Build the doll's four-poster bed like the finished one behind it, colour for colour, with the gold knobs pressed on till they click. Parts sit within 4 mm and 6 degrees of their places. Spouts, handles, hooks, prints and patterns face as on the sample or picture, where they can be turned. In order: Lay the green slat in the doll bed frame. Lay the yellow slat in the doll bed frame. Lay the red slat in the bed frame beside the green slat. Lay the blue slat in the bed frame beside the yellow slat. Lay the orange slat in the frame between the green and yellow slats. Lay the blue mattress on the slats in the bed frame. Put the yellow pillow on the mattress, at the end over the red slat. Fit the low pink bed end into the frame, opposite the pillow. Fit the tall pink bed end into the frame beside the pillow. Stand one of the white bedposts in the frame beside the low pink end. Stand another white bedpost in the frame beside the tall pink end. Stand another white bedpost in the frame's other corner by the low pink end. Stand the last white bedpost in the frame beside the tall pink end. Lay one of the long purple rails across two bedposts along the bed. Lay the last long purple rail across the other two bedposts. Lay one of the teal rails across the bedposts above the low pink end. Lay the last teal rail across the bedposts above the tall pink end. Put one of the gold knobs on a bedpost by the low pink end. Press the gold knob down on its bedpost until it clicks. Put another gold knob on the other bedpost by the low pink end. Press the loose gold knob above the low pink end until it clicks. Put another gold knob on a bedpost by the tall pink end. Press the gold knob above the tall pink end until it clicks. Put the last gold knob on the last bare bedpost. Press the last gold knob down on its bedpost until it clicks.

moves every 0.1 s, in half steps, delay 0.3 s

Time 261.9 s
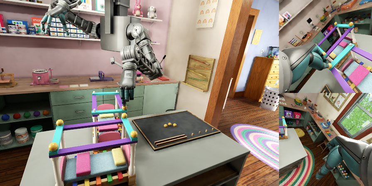C520 R382499463500600501445501417096t515488623i521606624m504606625r487607622e338459554 L484566392500600501497499600000t515458624i517448625m506456573r490460565e522549492

L499518504t501493497i501507497r500499498
L501524506
L500526508i501508497
L500532510t501492498
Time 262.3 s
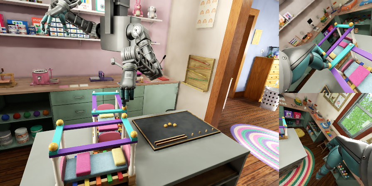C520 R382499463500600501445501417096t515488623i521606624m504606625r487607622e338459554 L484566392499600499497501600000t515459625i517447626m506456569r490460561e522550493

L499538512e506506510
L499542512e505506512
L499544514e504508511
L499546514
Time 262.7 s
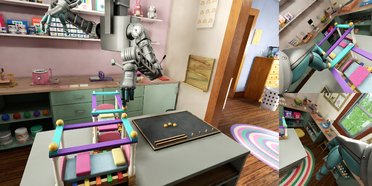C520 R383499463500600500445500417096t515488623i521606624m504606625r487607622e338459554 L484567392499600498496502600000t514459624i516447626m506456568r490459560e522551494

hold
L499544514
L499536512
L498528508
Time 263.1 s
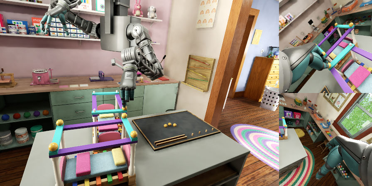C520 R383499463500600500445500417096t515488623i521606624m504606625r487607622e338459554 L484567392499600497496503600000t514459624i516447626m506456568r490459560e523551494

L499518506
L500510502
L500500500
L500494500
L500494500
